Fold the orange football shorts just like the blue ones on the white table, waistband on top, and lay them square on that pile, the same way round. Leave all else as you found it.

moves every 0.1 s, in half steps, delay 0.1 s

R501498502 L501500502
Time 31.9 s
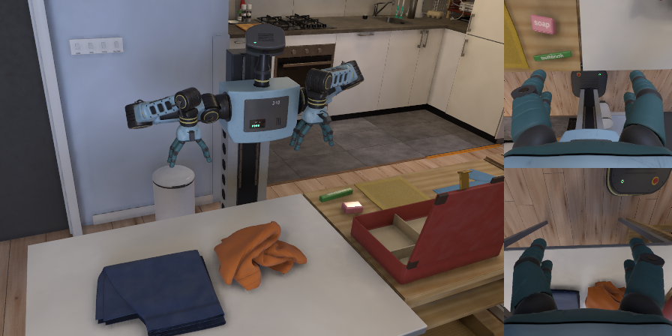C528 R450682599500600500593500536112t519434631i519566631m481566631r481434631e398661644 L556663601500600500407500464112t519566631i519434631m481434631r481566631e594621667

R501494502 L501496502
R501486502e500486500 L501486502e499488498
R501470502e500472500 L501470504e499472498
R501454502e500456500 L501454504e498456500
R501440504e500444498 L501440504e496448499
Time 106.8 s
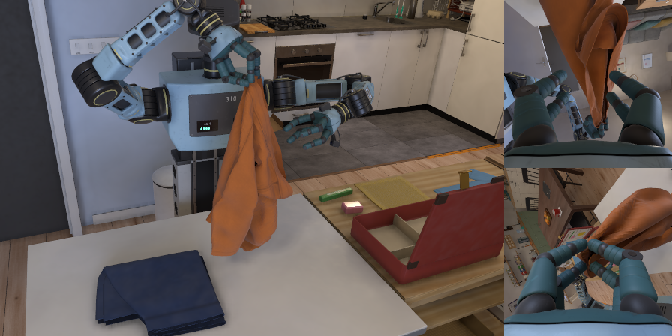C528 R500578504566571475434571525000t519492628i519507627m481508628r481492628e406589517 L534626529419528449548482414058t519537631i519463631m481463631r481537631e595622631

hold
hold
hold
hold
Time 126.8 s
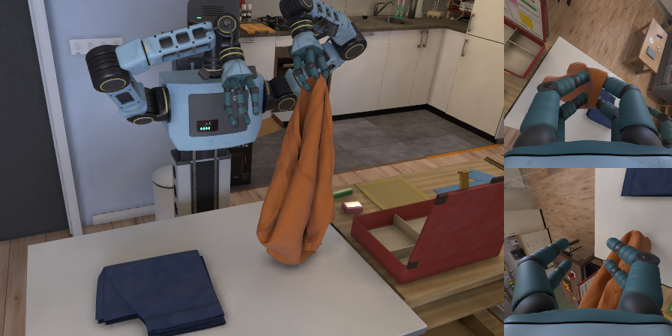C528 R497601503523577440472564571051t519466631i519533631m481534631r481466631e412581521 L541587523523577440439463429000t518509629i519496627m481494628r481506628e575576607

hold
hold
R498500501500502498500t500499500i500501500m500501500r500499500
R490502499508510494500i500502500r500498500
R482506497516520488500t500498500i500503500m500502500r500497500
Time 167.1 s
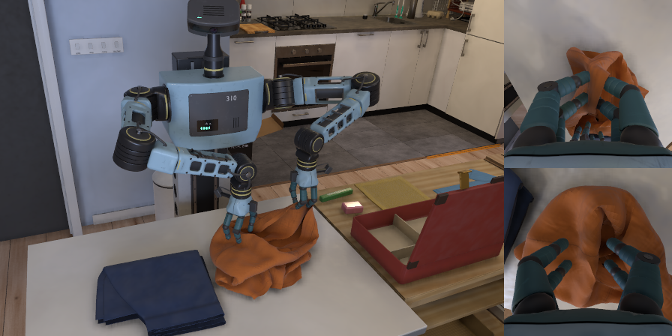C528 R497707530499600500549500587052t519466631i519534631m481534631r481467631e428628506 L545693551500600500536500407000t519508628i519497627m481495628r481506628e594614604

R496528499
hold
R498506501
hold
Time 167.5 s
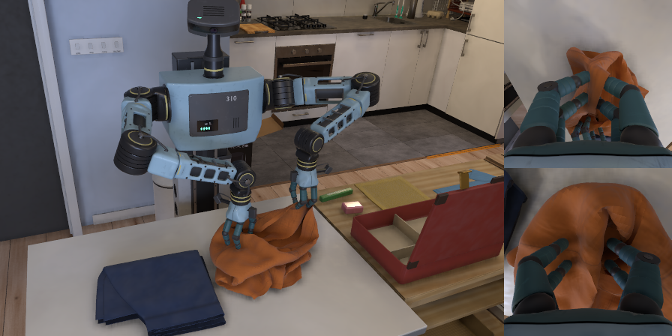C528 R496711529500600500549500587052t519466631i519534631m481534631r481467631e428630507 L545693551500600500536500407000t519508628i519497627m481495628r481506628e594614604

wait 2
R498498501t500504499i500494499m500494499r500506499
R498496501500498500500t500513498i500481496m500480496r500519496
R499496504t500524493i500465488m500465488r500535488
R499496504t500531488i500456478m500456478r500544478
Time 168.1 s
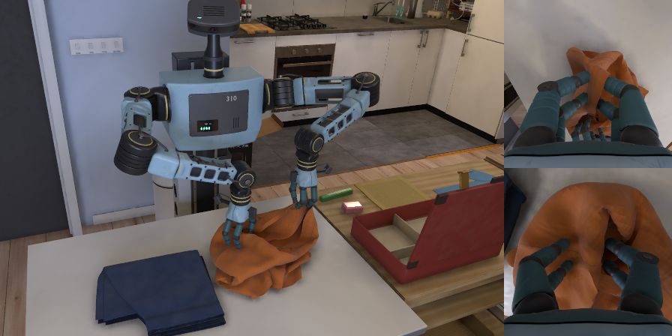C528 R496712529500600500549500587042t519470630i519528630m481528630r481472630e428630507 L545693551500600500536500407000t519508628i519497627m481495628r481506628e594614604

R499496504t500525490i500467483m500467483r500533483
R500496502t500511498i500487496m500483493r500517493
R500496502t500509499i500491498m500486495r500515495
Rt500501501i500501502m500496500r500504500
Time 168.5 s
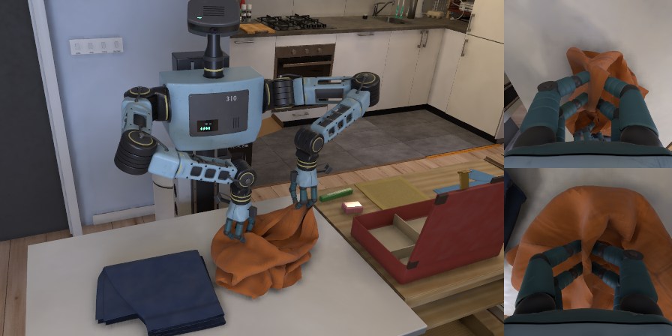C528 R497711530500600500548500588000t519489626i519504623m481508625r481492625e428630507 L545693551500600500536500407000t519508628i519497627m481495628r481506628e594614604

R498496501t500492503i500513505m500509504r500491504
Rt500489503i500518506m500514504r500486504
R498498501t500489503i500518505m500516504r500484504
Rt500494502i500511503m500510502r500490502
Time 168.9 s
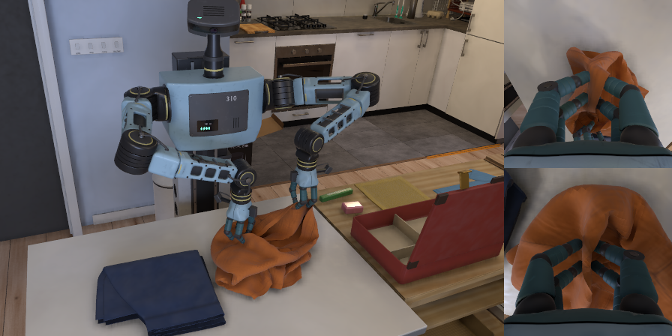C528 R497711530500600500548500588013t519483629i519513628m481514629r481486629e428630507 L545693551500600500536500407000t519508628i519497627m481495628r481506628e594614604

Ri500504501m500504501r500496501
hold
Rt500503499i500496499m500496499r500504499
Rt500511496i500485495m500484495r500515495
R498498501t500505499i500494499m500494499r500506499
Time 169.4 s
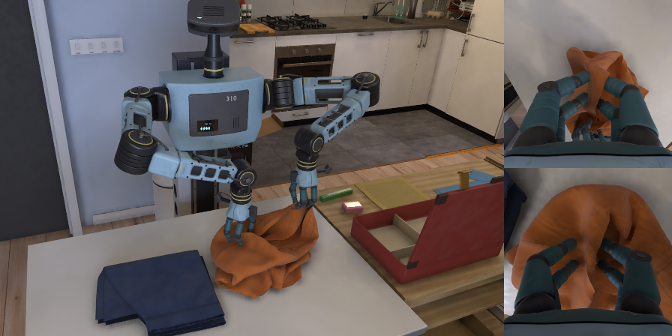C528 R497711530500600500548500588029t519477631i519523631m481523631r481477631e428630507 L545693551500600500536500407000t519508628i519497627m481495628r481506628e594614604

Rt500510497i500485495m500485495r500515495
Rt500499501i500501501m500500501r500500501
R500498502t500507498i500489496m500488496r500511496
Rt500497502i500503502m500503502r500497502
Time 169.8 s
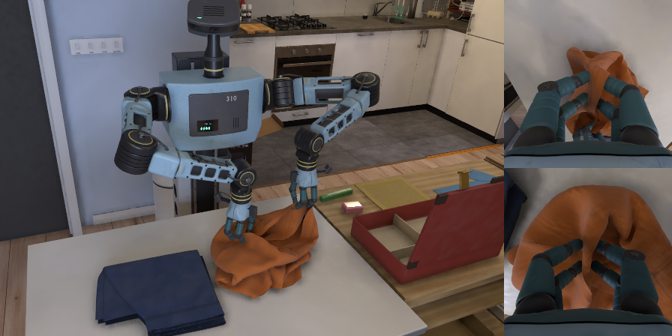C528 R497711530500600500548500588007t519487629i519510628m481510628r481490628e428630507 L545693551500600500536500407000t519508628i519497627m481495628r481506628e594614604

Rt500503499i500496499m500496499r500504499
R498498501t500504499i500494499m500493498r500508498
Rt500511496i500485494m500484493r500516493
R498498501t500513495i500482491m500480490r500520490
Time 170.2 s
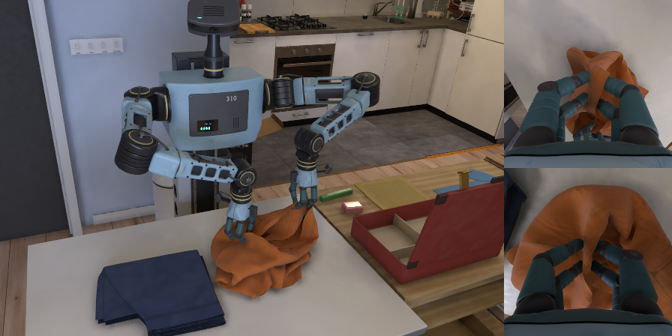C528 R497710530499600500548500588003t519488629i519508628m481508628r481491628e429630507 L545693551500600500536500407000t519508628i519497627m481495628r481506628e594614604

Rt500520489i500473481m500470480r500530480
Rt500522488i500471479m500468477r500532477
Rt500523487i500469477m500467475r500534475
Rm500466475
R498498501t500523486i500468476
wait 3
R498496501m500466474
R498492500
R497482497
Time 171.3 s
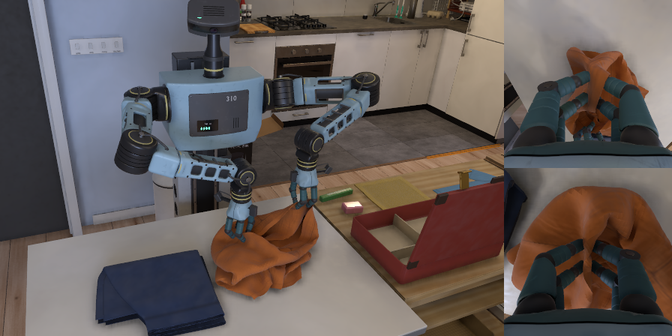C528 R497710530500600500548500588000t518490628i519506628m481507628r481492628e428630507 L545693551500600500536500407000t519508628i519497627m481495628r481506628e594614604

R493472494
R492462490
R491456487
R489454485
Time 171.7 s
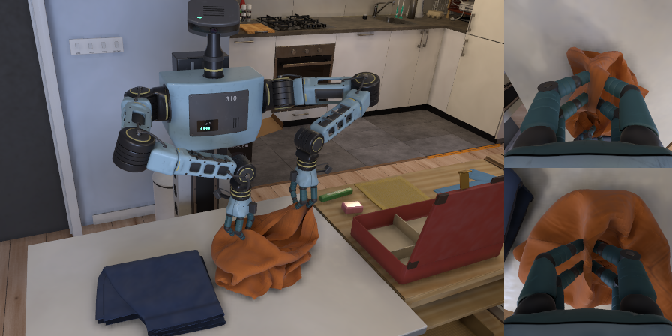C528 R496706529500600500548500588000t518490628i519506628m481507628r481492628e427628506 L545693551500600500536500407000t519508628i519497627m481495628r481506628e594614604

R488456482
R488462482
R488470481
R488478481
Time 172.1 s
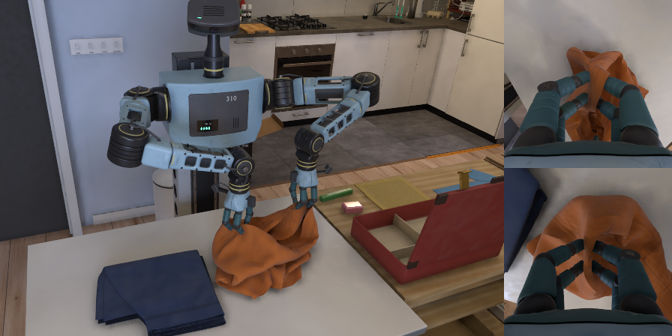C528 R495700526500600500548500588000t518490628i519506628m481507628r481492628e424625506 L545693551500600500536500407000t519508628i519497627m481495628r481506628e594614604

R488488481
R487494478
R488498476
R486500474
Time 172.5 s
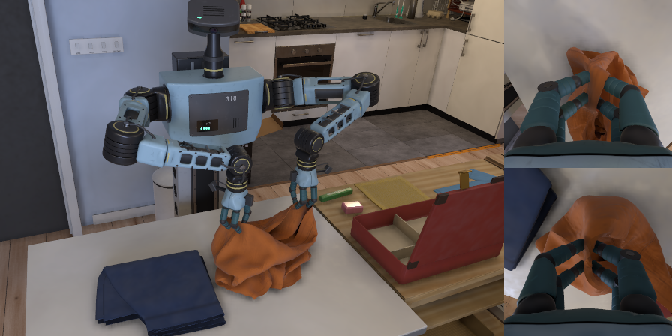C528 R493697523500600500548500588000t518490628i519506628m481507628r481492628e421623506 L545693551500600500536500407000t519508628i519497627m481495628r481506628e594614604

R486502474e484494500
R485506471 Le499498498
R485506469
R486508467
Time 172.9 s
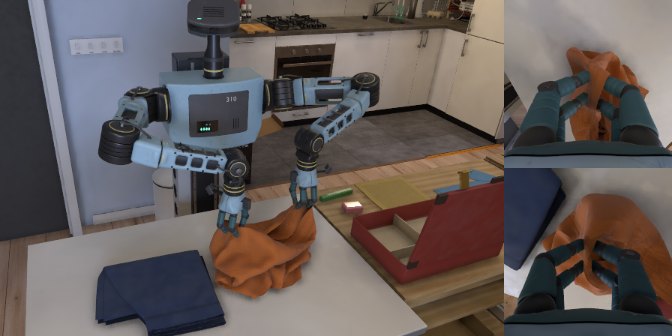C528 R491697518500600500548500588000t518490628i519506628m481507628r481492628e418623506 L545693551500600500536500407000t519508628i519497627m481495628r481506628e594615605

R484512465
R485518463
R483520463
R485518469
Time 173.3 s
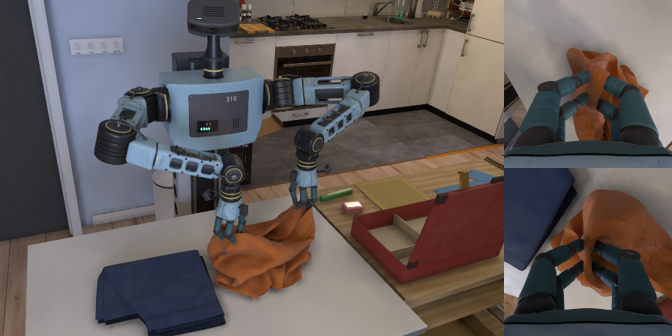C528 R489699513499600500548500588000t518490628i519506628m481507628r481492628e416623506 L545693551500600500536500407000t519508628i519497627m481495628r481506628e594614604

R491512479
R494506490498500500500
hold
hold
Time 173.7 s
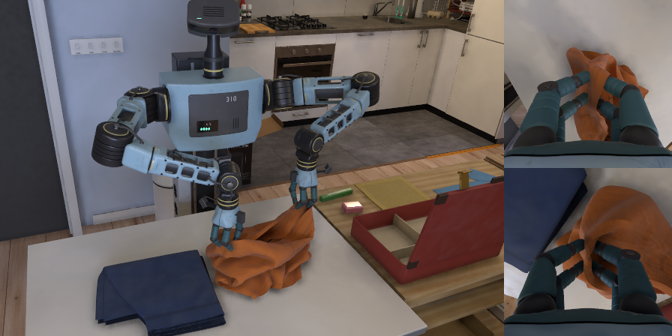C528 R488702508500600500548500588000t518490628i519506628m481507628r481492628e415625506 L545693551500600500536500407000t519508628i519497627m481495628r481506628e594614604

hold
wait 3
R498508493495500503500
R498518483488500505500
R498526477483500508500
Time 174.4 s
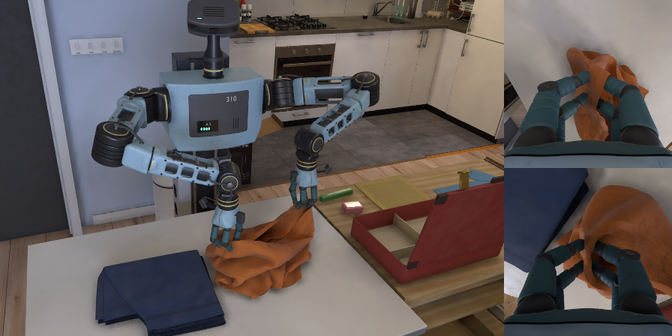C528 R488702508499600499548501588000t518490628i519506628m481507628r481492628e415625506 L545693551500600500536500407000t519508628i519497627m481495628r481506628e594614604

R496528474481500510500
R496526474481500510500
R496524474481500510500
R496522476481500510500
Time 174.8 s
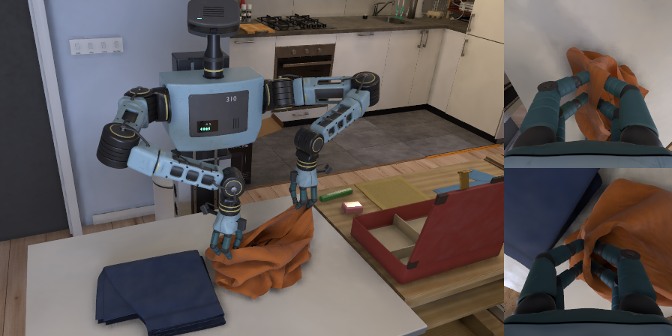C528 R488707504494599490548511587000t518490628i519506628m481507628r481492628e419626505 L545693551500600500536500407000t519508628i519497627m481495628r481506628e594614604

R495522478481500510500 Lt500477486
R495520480481500510500
R494516482481500510500
R492512483481500512500
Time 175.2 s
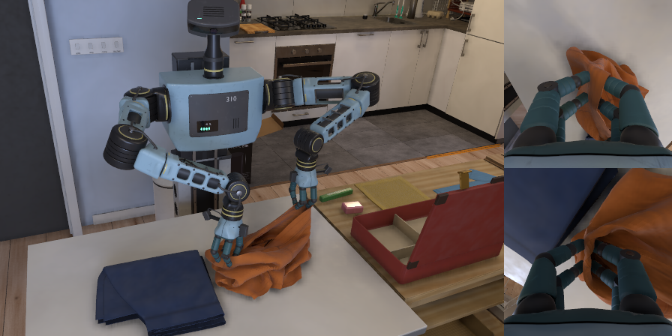C528 R488710500490598481547522585000t518491628i519506628m481507628r481492629e423626506 L545693551500600500536500407000t519508628i519497627m481495628r481507628e594614604

R489510485481500512500t500521487i500469477m500468476r500533476
R489506487t500519489i500471480m500470479r500531479 Lr500466474
R488504489t500518490i500472482m500471481r500530481
R487504488t500513494i500479488m500479487r500523487
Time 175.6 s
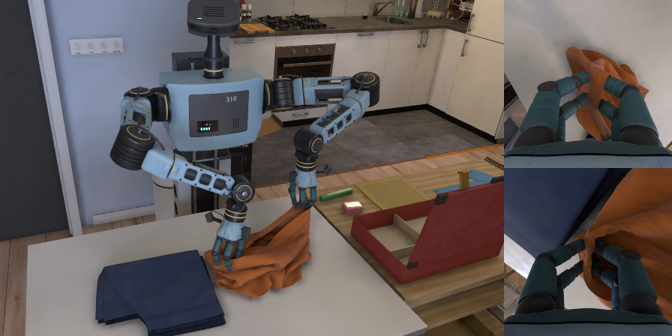C528 R488711498485595472546532583000t518492628i519507628m481507628r481491629e427627506 L544694550500600500537500407000t519508628i519497627m481495628r481507629e594614603

R487504488t500499500i500496499m500496498r500505498
R487502488t500490503i500509503m500509502r500492502
R487502488t500486503i500510502m500513502r500488502
R492500492498498501500t500486503i500512502m500516503r500484503
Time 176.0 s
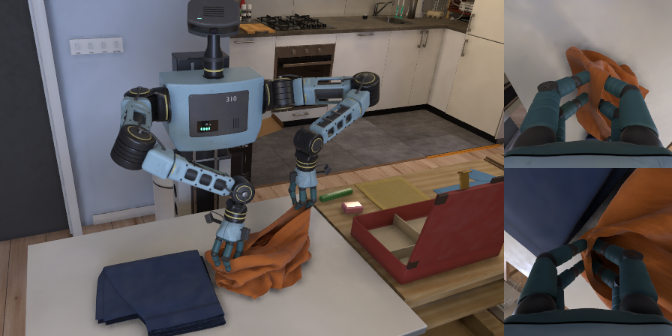C528 R487711497484594471546533582005t518491628i519512630m481509629r481491629e427627506 L545693550500600500537500407000t519508628i519497627m481495628r481507629e594614604

R493498494t500493501i500506500m500514501r500490501
R495496497t500494500i500506499m500514500r500492500
Rt500494500i500505499m500513500r500494500
R496496499t500494500i500505499m500512500r500494500
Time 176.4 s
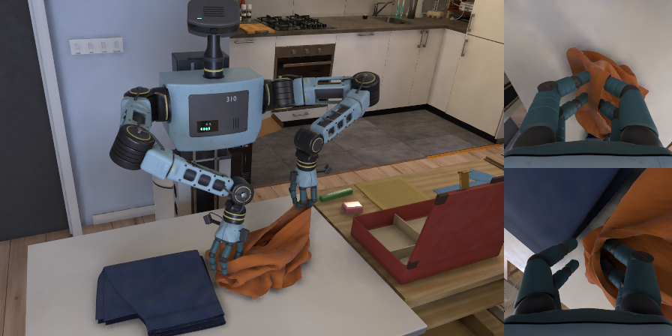C528 R486711496484594470546534582034t518478631i519528632m481525631r481477631e427626506 L545693551500600500536500407000t519508628i519497627m481495628r481507629e594614604

R496494499t500495500i500504499m500509500
R498488501
R499480504t500498500m500498500r500498500
R500466506i500499500m500494500
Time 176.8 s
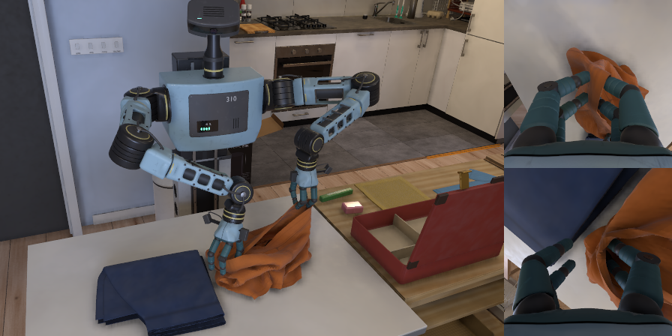C528 R486710495483594470545534582046t518471631i519533631m481536631r481472631e426626506 L545693551500600500536500407000t519508628i519497627m481495628r481507629e594614604

R502456509t500499500m500494500r500498500
R503446511t500499500i500497501e496466501
R505442514t500498500i500498501m500499500r500498500
R505444514
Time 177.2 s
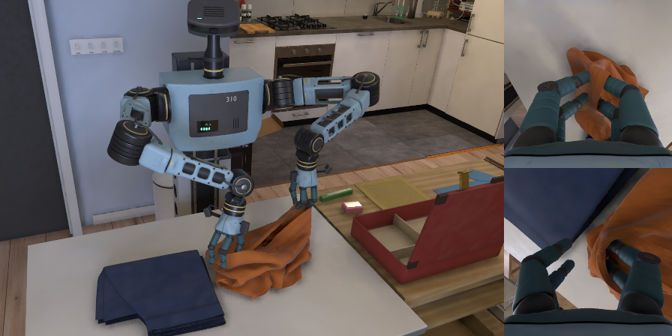C528 R487704497484594470545534582046t518470631i519533631m481532631r481470631e425623506 L545693551500600500536500407000t519508628i519497627m481495628r481507629e594614604

R504450516
R502458517503508497500r500499500
R502464517506514493500t500499500i500500499m500501500r500499500
R501468521511520490500
